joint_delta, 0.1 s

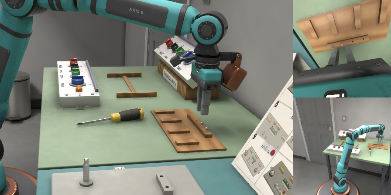R joints 11 18 82 0 80 -30, 821 -152 68, 0 0 -100, -33 95 0, 21. Base. Camera 774 -1249 448, -10 95 -31, 99 11 4

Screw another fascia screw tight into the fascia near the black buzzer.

R500502514500484501500 B500500500
